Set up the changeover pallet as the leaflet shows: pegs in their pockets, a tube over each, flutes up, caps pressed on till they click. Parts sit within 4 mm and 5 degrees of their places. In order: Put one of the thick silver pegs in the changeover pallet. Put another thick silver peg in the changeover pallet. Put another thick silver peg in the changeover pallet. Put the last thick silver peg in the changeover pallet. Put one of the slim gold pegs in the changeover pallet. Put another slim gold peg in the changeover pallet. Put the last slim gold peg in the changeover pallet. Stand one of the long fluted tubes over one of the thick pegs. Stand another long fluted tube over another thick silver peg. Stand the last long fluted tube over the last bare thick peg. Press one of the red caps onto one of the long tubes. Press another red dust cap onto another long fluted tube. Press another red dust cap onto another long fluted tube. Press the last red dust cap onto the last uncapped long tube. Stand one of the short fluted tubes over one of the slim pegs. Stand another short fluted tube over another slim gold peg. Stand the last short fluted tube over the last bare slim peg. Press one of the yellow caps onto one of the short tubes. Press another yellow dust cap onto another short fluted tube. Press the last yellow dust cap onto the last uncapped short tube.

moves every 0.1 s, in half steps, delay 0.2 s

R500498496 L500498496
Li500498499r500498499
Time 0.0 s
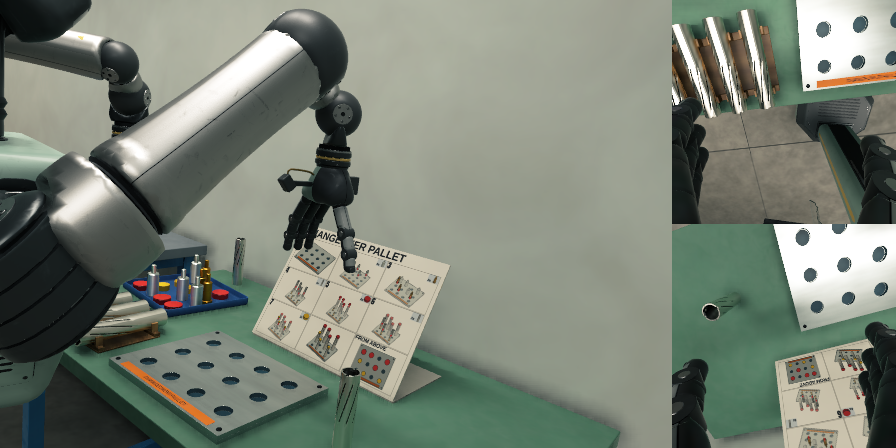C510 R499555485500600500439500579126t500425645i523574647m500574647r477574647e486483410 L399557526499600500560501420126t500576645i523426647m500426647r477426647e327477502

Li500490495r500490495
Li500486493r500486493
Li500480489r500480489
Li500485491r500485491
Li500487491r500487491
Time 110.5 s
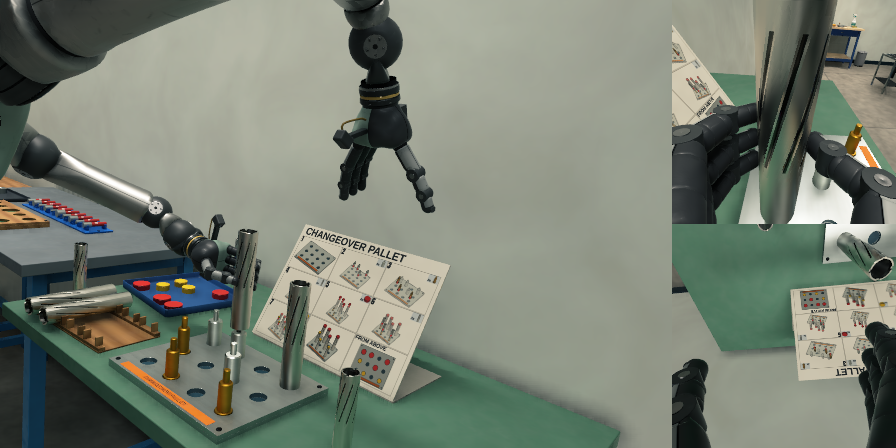C510 R523525472523594526425500566126t500425645i523574647m500574647r477574647e482457383 L460585532574515435434501425034t500526644i523474646m500474646r477474646e337537559

L496522500
L496528498
L496534498
L496534498
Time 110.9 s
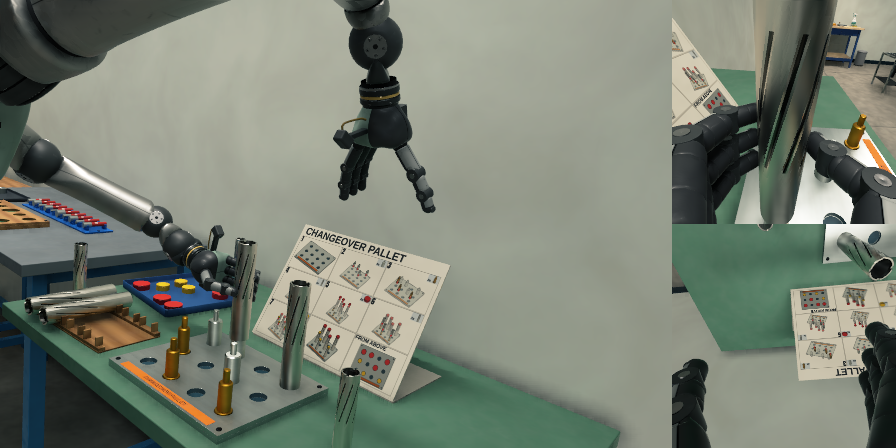C510 R523525472523594526425500566126t500425645i523574647m500574647r477574647e482457383 L460591532574515435434501425034t500526644i523474646m500474646r477474646e339539556

L496532498
L496524500
L496516498
L496506500
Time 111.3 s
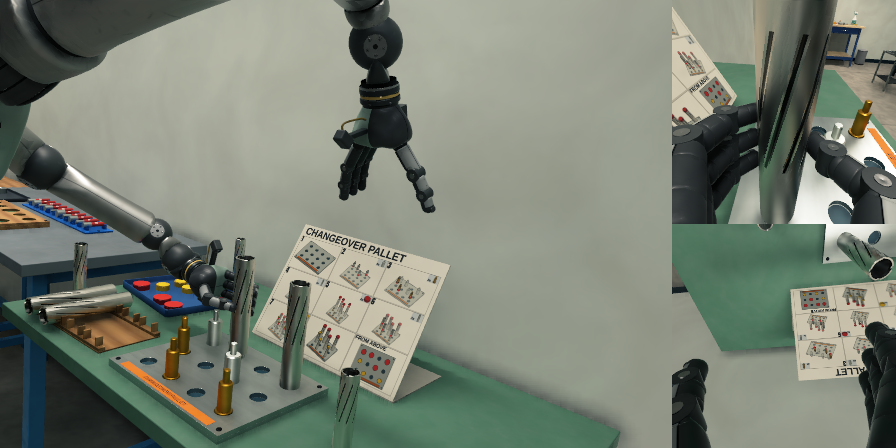C510 R523525472523594526425500566126t500425645i523574647m500574647r477574647e482457383 L460599532574515435434501425034t500526644i523474646m500474646r477474646e343542553

hold
Lt500473489r500518494
hold
L496500498t500479493i500512497m500513496r500514496
Lt500493498i500504499m500505499r500505499
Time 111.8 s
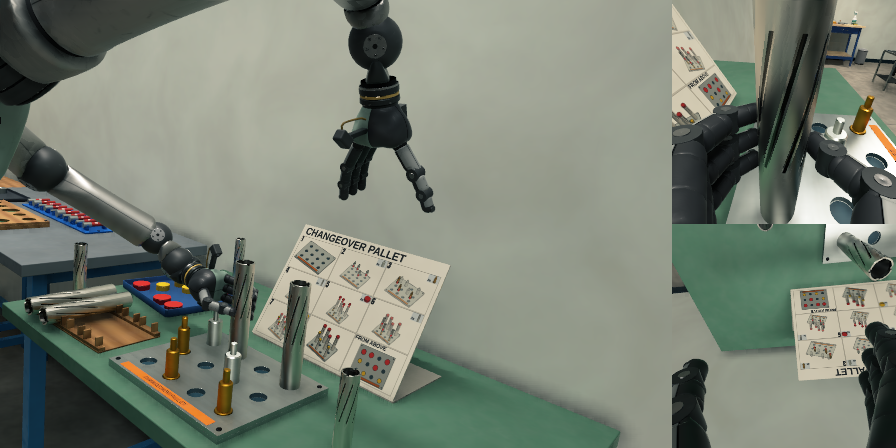C510 R523525472523594526425500566126t500425645i523574647m500574647r477574647e482457383 L460600532574515435434501425035t500526644i523474646m500474646r477474646e343542553

L496498498t500501500i500499500m500499500r500499500
hold
Li500499500m500499500r500499500
Lt500501500
Lt500503500i500497500m500497500r500497500
Lt500508500i500493500m500493500r500493500
Lt500509500i500492500m500493500r500493500
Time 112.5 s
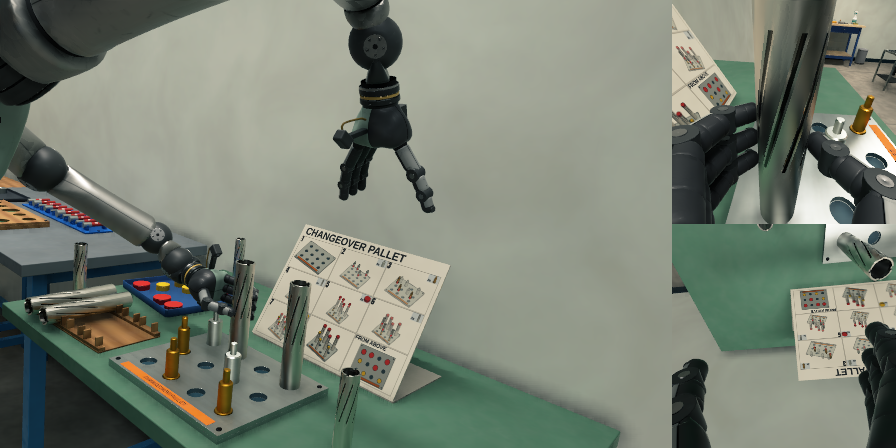C510 R523525472523594526425500566126t500425645i523574647m500574647r477574647e482457383 L460600532574515435434501425040t500528644i523472646m500471646r477471647e343542553

Lt500506500i500495500m500496500r500496500
L494496502
L483494513t500502501
L466492526t500501501
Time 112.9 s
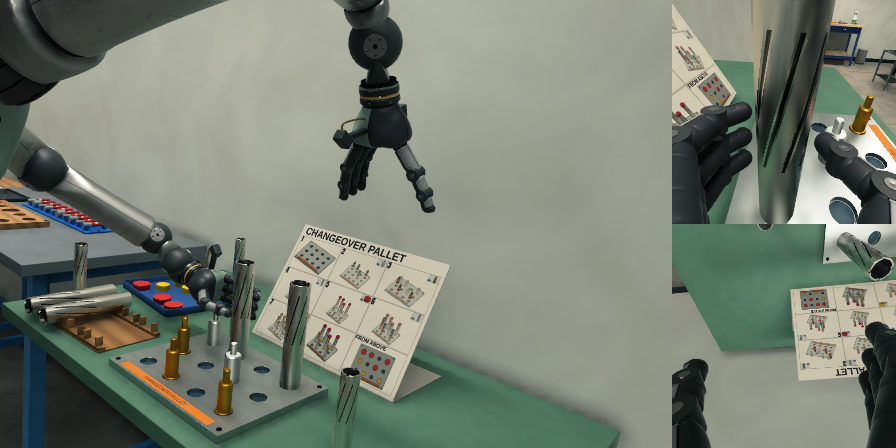C510 R523525472523594526425500566126t500425645i523574647m500574647r477574647e482457383 L459600532574515435434501425053t500536644i523465646m500465646r477465647e343542553

L452490533502500500500
L442486534508500499500
L436482532524502498500
L430478527540504499500e425446549
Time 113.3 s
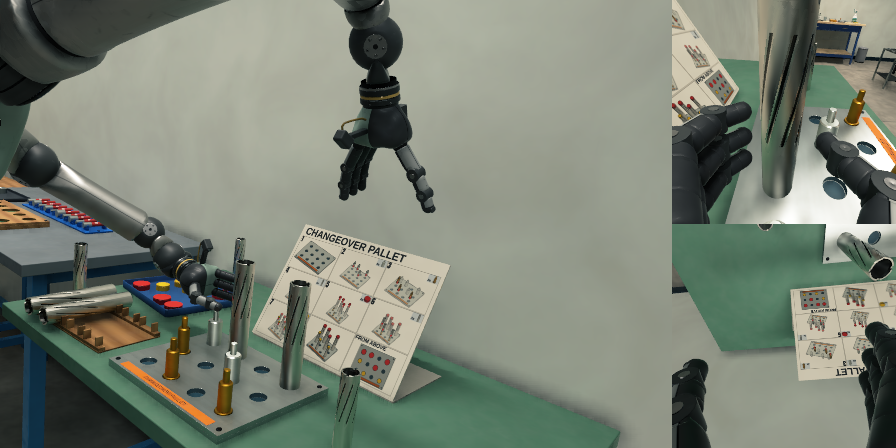C510 R523525472522594526425500566126t500425645i523574647m500574647r477574647e482457383 L451598538575517436434503425054t500537645i523465646m500465646r477465647e334540557

L427478519550506501500e425432549
L423480517552508501500
L423482515550512503500
L423486515550514505500i500500501
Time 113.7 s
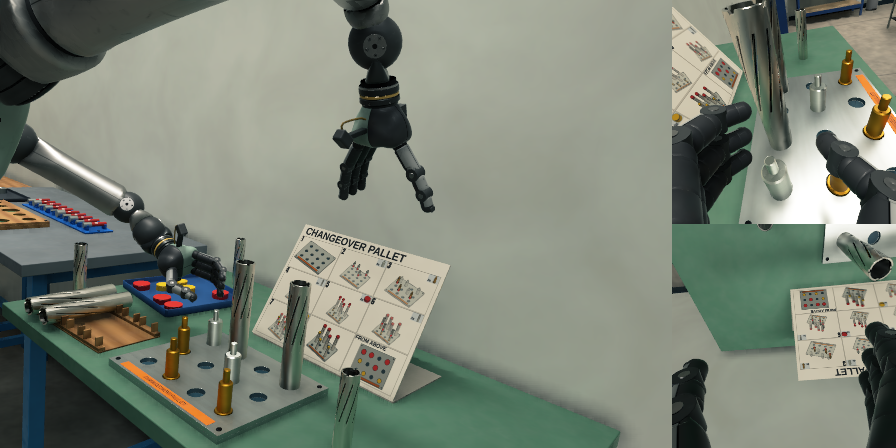C510 R523525472523594526425500566126t500425645i523574647m500574647r477574647e482457383 L435594543572539443432529433054t500537645i523465646m500465646r477465647e316527567

L425492515548516505500
L423494515548518505500i500501500
L421494515549520507500
L421496515547522509500
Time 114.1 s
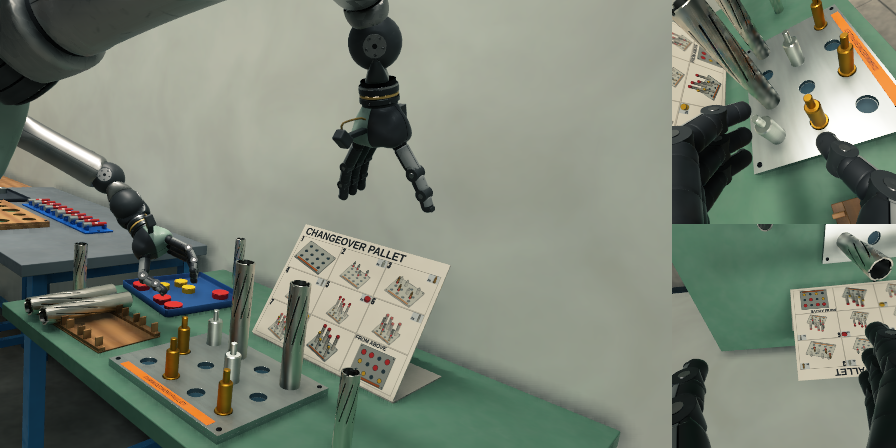C510 R523525472523594526425500566126t500425645i523574647m500574647r477574647e482457383 L418593547565561455424548456054t500537645i523465647m500465646r477465647e303515571

L423496515547524511500
L423494515547524513500e470456502
L425496513543526515500
L425496513541528515500t500499500
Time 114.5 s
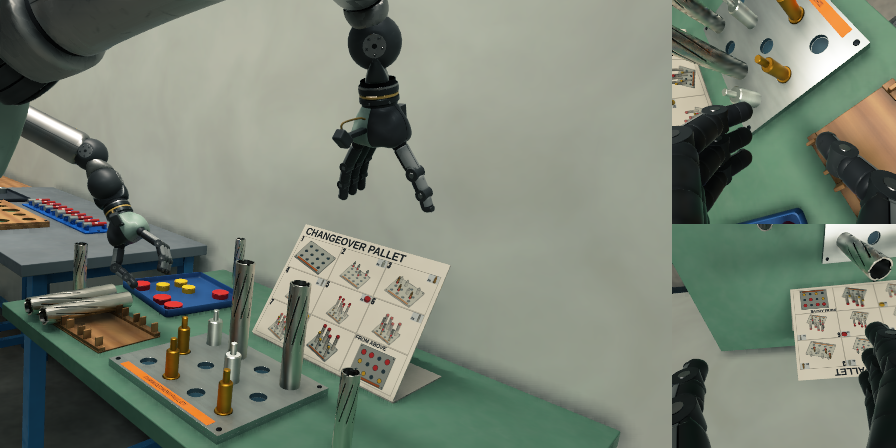C510 R523525472523594526425500566126t500425645i523574647m500574647r477574647e482457383 L401592551554579470416553488054t500537645i523466646m500465646r477465647e294505572

L425498513539528517500r500501500
L425500513539530519500
L427506513537532522500
L427512513536532524500
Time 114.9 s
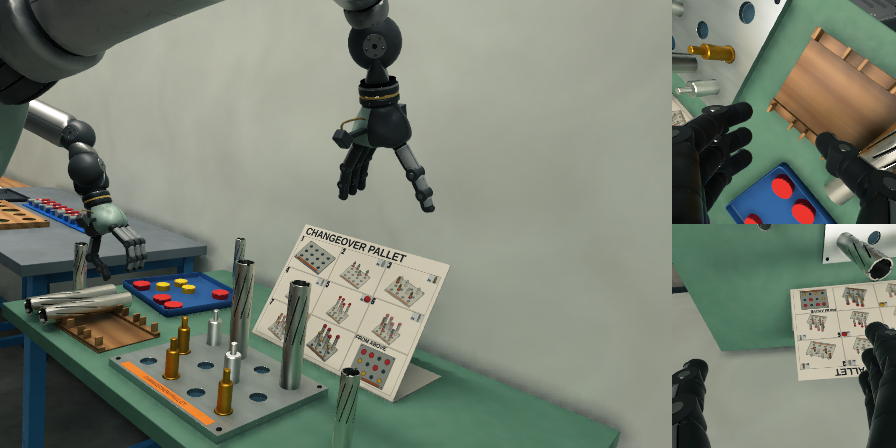C510 R523525472523594526425500566126t500425645i523574647m500574647r477574647e482457383 L384593554539591487411541522053t500536645i523466646m500465646r477466647e288499571

L431518513534532524500
L433526512532532526500e514498507
L441534512528530526500e527502510
L457536513524526523500
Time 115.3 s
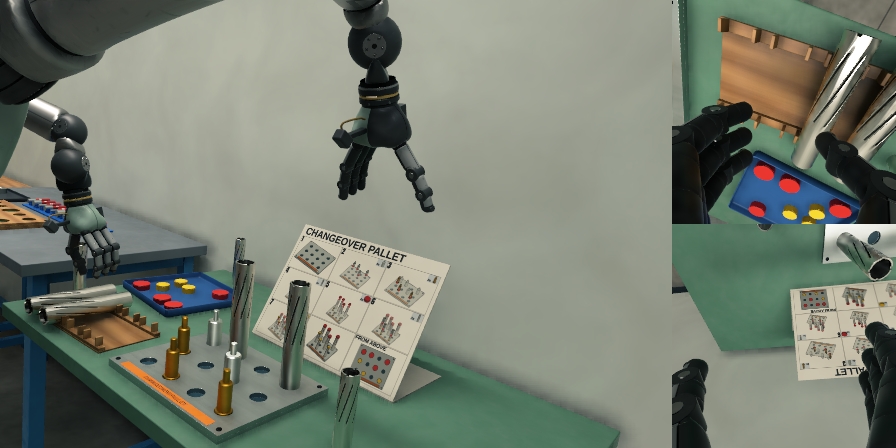C510 R523525472523594526425500566126t500425645i523574647m500574647r477574647e482457384 L368597557520598505416515551053t500536645i523466646m500465646r477466647e288498571

L475538514515516513500
L491536511
L498520504
hold
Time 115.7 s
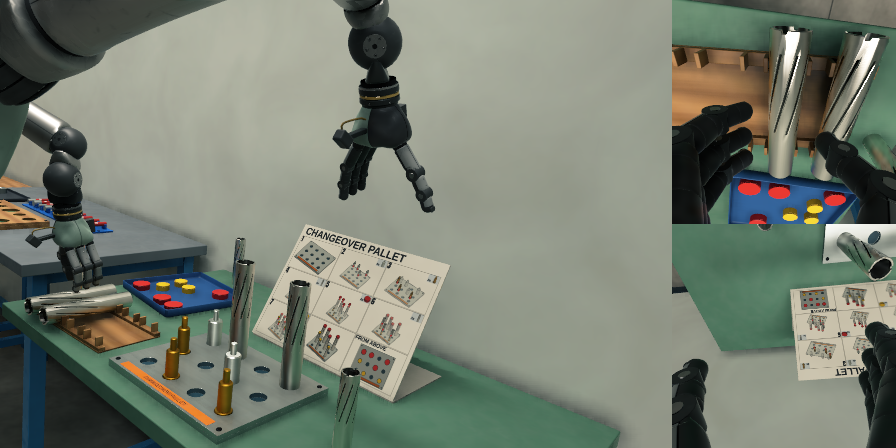C510 R523525472523594526425500566126t500425645i523574647m500574647r477574647e482457384 L362605561511598514422500562053t500536645i523466646m500465646r477466647e292501572

hold
hold
L498500500
L500502500500500502500
L504518504
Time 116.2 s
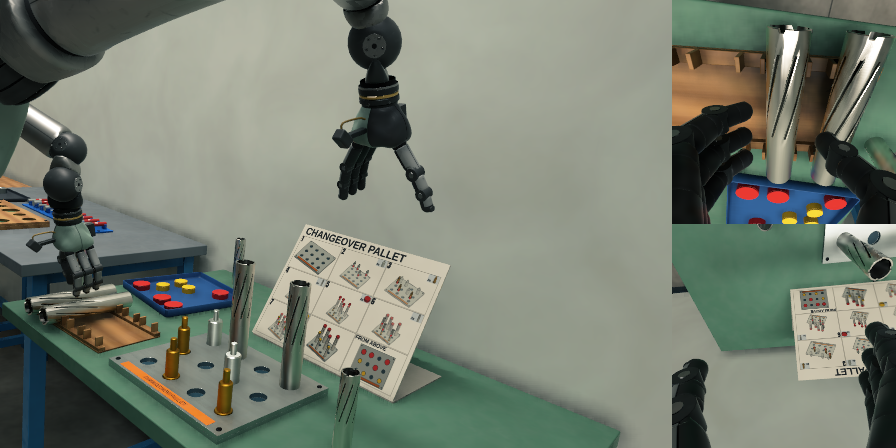C510 R523525472523594526425500566126t500425645i523574647m500574647r477574647e482457383 L363606561512598514422500562053t500536645i523466646m500465646r477466647e292501572

L511536509500498502500
L513548513
L513548515
L509544513
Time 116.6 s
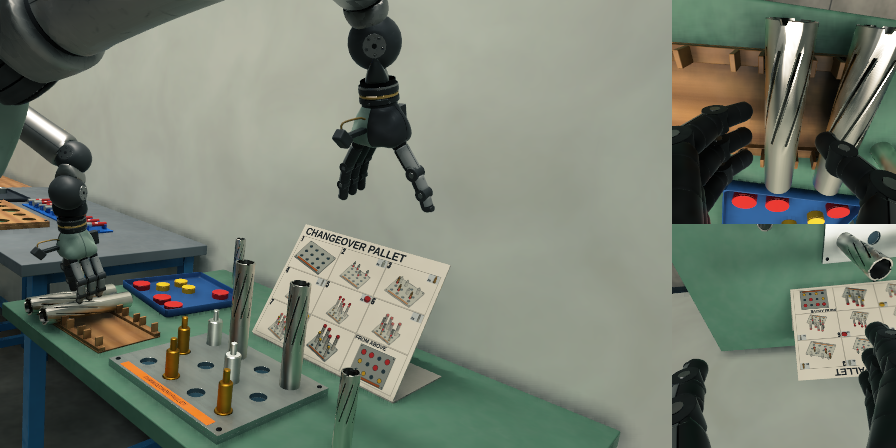C510 R523525472523594526425500566126t500425645i523574647m500574647r477574647e482457383 L365613563510599514421499562053t500536645i523466646m500465646r477466647e297505572

L507532510t500498500i500501500m500502500r500502500e518510503
L502518506t500495500i500505500m500505500r500505500
L500506502t500491500i500508500m500508500r500508500
Lt500489500i500511500m500511500r500511500
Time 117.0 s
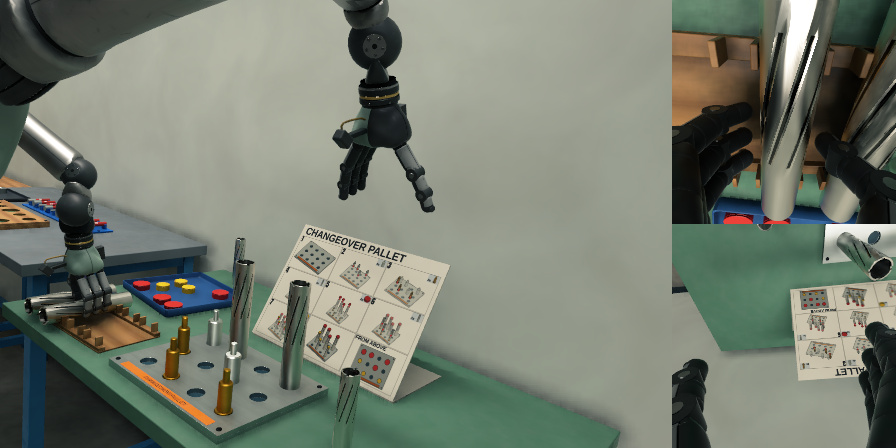C510 R523525472523594526425500566126t500425645i523574647m500574647r477574647e482457383 L367621566510599514421499562050t500535645i523467646m500467646r477468647e300508573

Lt500488500i500512500m500512500r500512500
Lt500495499i500501500m500501500r500502500
Lt500483494i500505498m500505498r500507497
Lt500472488i500511496m500511496r500513495
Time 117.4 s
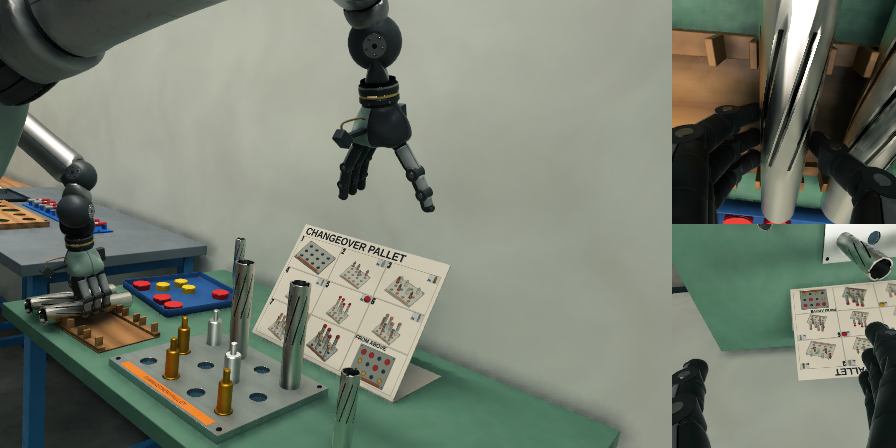C510 R523525472523594526425500566126t500425645i523574647m500574647r477574647e482457383 L367621565510599514421499562037t500529646i523475647m500475647r477474648e300508573

Lt500470486i500514495m500514495r500516494
Lt500470487i500517495m500518495r500519495
Lr500519494
hold
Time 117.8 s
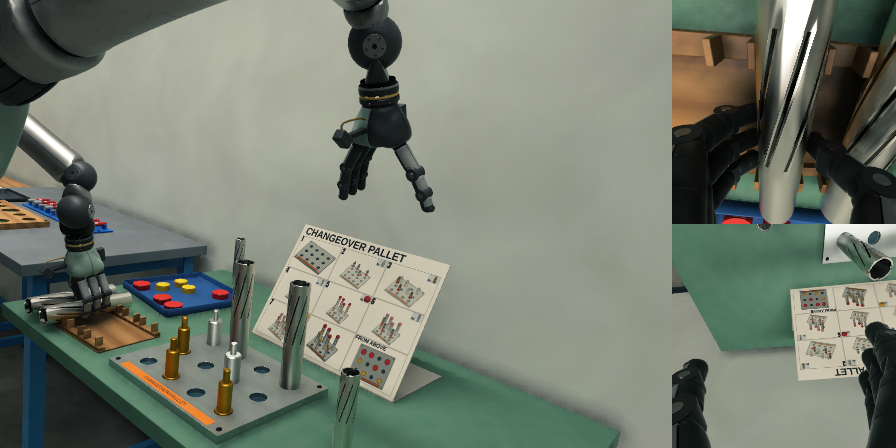C510 R523525473523594526425500566126t500425645i523574647m500574647r477574647e482457383 L367621566510599514421499562034t500525644i523474646m500474646r477473647e300508573

hold
L500476498
L504450496
L513424491498496496500
L523408482495492492500
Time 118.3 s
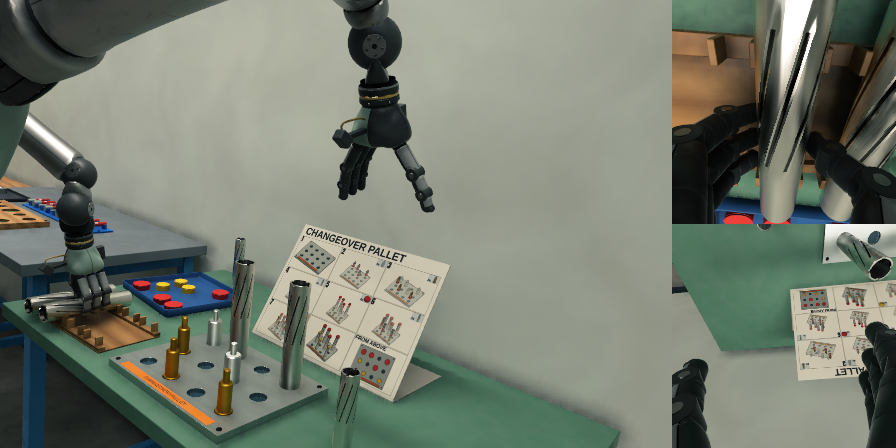C510 R523525473523594526425500566126t500425645i523574647m500574647r477574647e482457383 L367617565510599514421499562034t500525644i523474646m500474647r477473647e299506573

L534410476491480483500
L546424469484466473500
L556432460478460469500e478482497
L561438456474460468500e488486497
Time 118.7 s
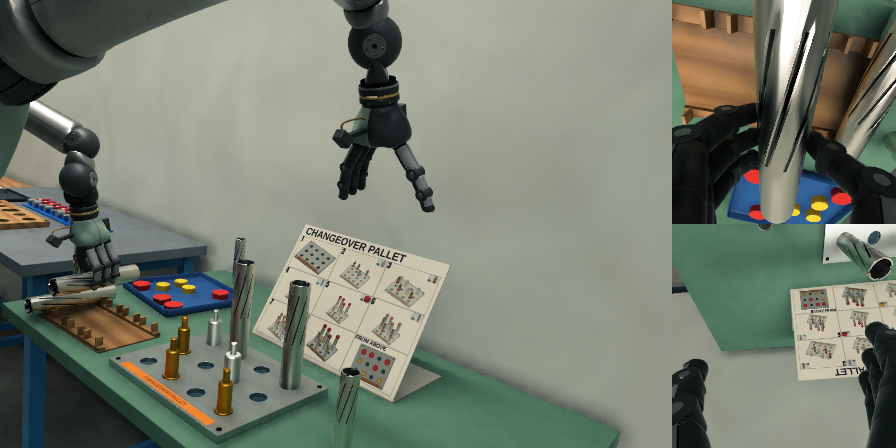C510 R523525472523594526425500566126t500425645i523574647m500574647r477574647e482457383 L375599560521597509414514548034t500525644i523474646m500474647r477473647e294500573

L567440454472460468500
L567442454470460470500
L567442454468462472500
L565446454466464472500
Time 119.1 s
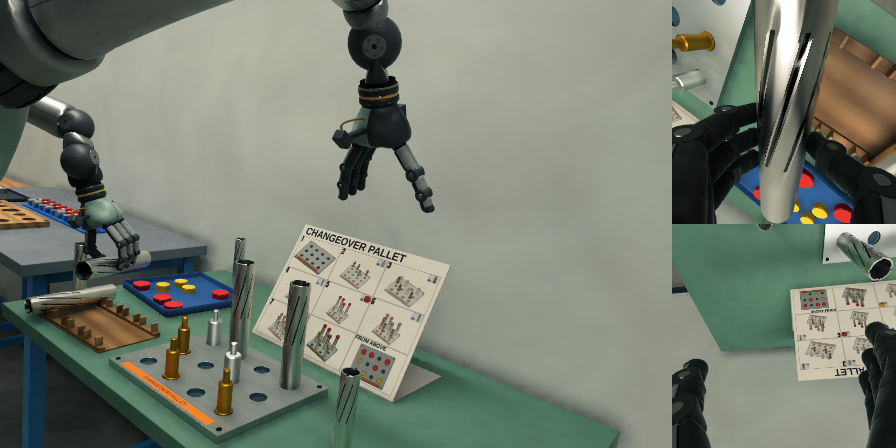C510 R523525473523594526425500566126t500425645i523574647m500574647r477574647e482458383 L390586550542591499410541515034t500526644i523475646m500474647r477474646e292499572

L569450451464466472500
L571456451462466474500e518516501
L573464449460468475500e520518503
L573472449458470477500e526526502
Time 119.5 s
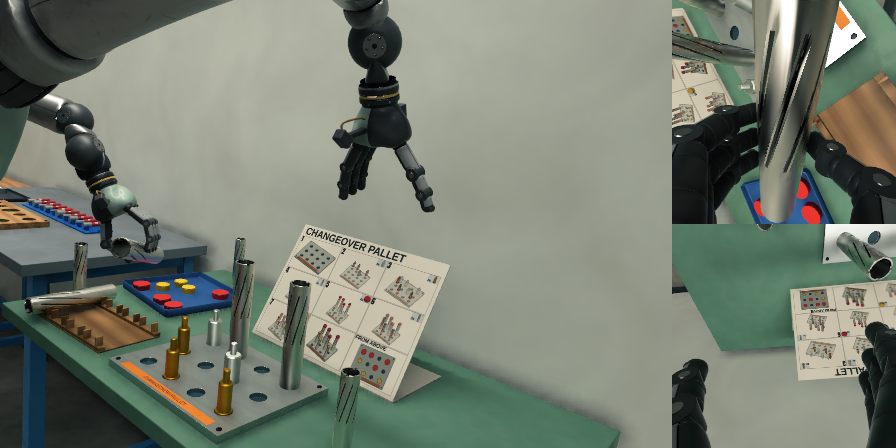C510 R523525472523594526425500566126t500425645i523574647m500574647r477574647e482457383 L406576540560580489421557478034t500526644i523475646m500474647r477474646e294501572

L575480447454472477500e532540500
L575486447455474479500e538548498
L577494445453476479500e546556493
L581496445453478479500
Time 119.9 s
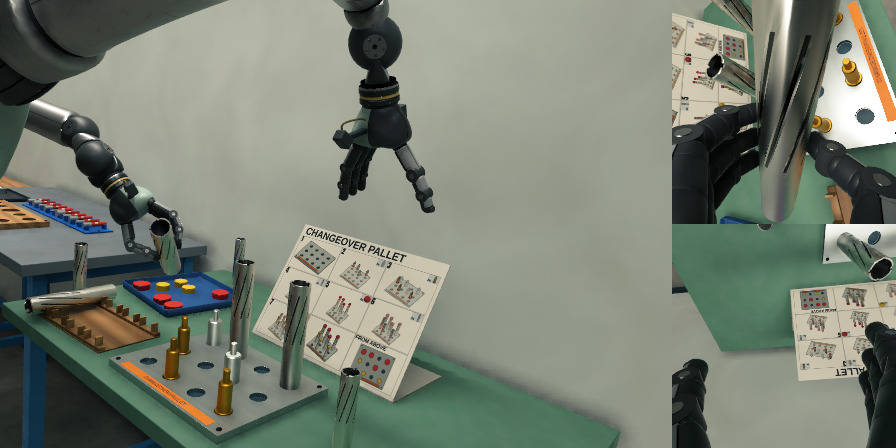C510 R523525472523594526425500566126t500425645i523574647m500574647r477574647e482457383 L423571528574564479438554444034t500526644i523475646m500474647r477474646e301509572

L580500443451480481500
L580500443449482483500
L580500443449484483500e562572470
L578502443449488483500e562570464
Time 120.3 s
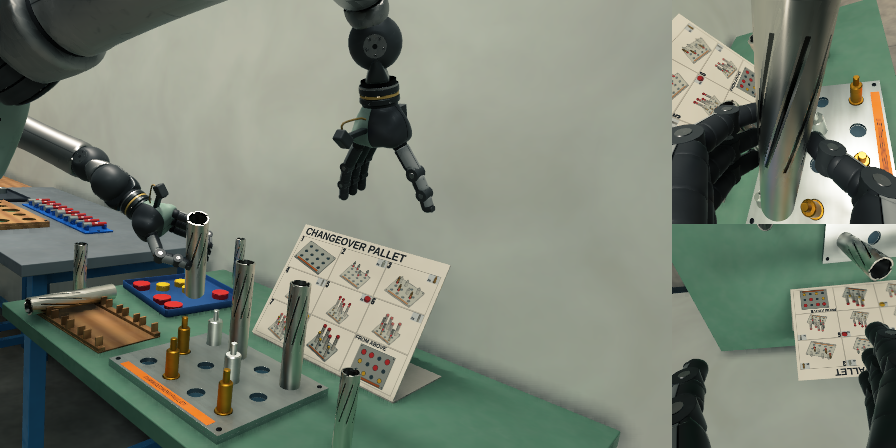C510 R523525472523594526425500566126t500425645i523574647m500574647r477574647e482457383 L442571516585543471455534418034t500525644i523475646m500474647r477474646e313524569

L575504445447490485500e561574456
L567508452451492487500e555568452
L540518467471496492500
L517526483
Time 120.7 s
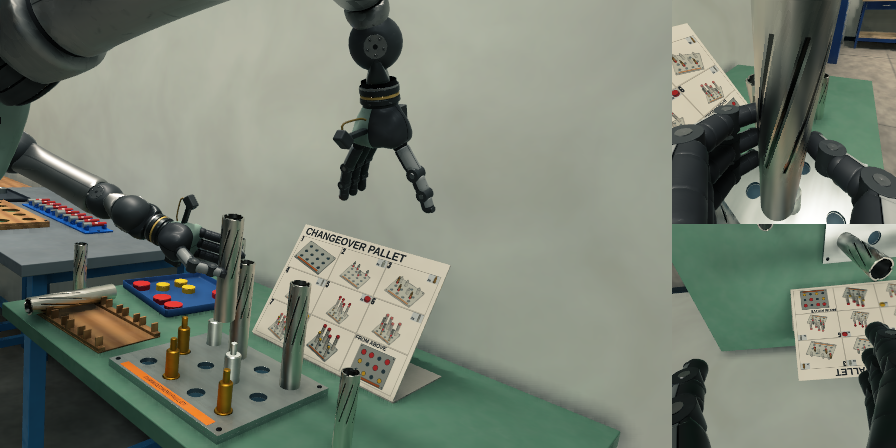C510 R523525472522594526425500566126t500425645i523574647m500574647r477574647e482457383 L459572505591522465464504407034t500525644i523475646m500474647r477474646e325539560

L502518496498500498500
hold
L496498498
hold
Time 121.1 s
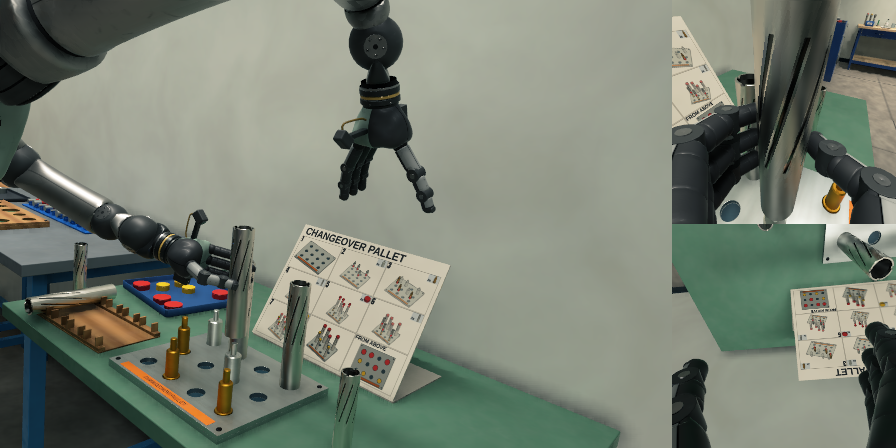C510 R523525472523594526425500566126t500425645i523574647m500574647r477574647e482457383 L461576503592519464464499407034t500525644i523475646m500474647r477474646e328543557

hold
Lt500472489m500518494
L496498500
L494498502
